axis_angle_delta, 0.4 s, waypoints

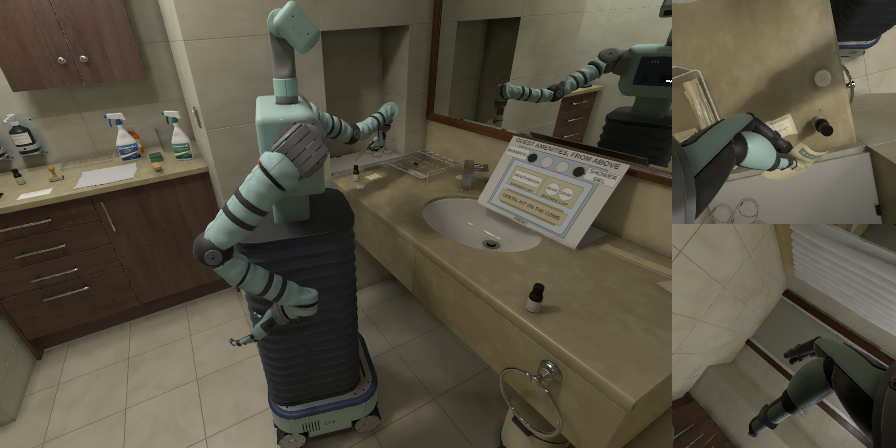R -211 -230 294, -71 62 -34, -60 -78 -18, 81, tips 13 -10 103, 18 89 104, 3 90 105. L 410 610 508, -63 57 -53, -39 36 85, 0, tips 10 -34 106, 19 -44 106, 4 -46 107. Base. Camera -46 -976 1028, 14 85 -50, 98 -20 -6

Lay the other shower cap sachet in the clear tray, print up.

right position: 0.0 -0.2 0.0; rotation: 0.46 -0.89 -0.03 0.1; thumb: 0.0 0.0 0.0; index: 0.0 0.0 0.0; middle: 0.0 0.0 0.0
left position: 0.1 -0.2 0.1; rotation: 0.87 -0.30 -0.38 0.2; thumb: 0.3 -0.8 -0.2; index: -0.1 0.6 -0.2; middle: 0.0 0.5 -0.2
base: 0.0 0.7 -0.9
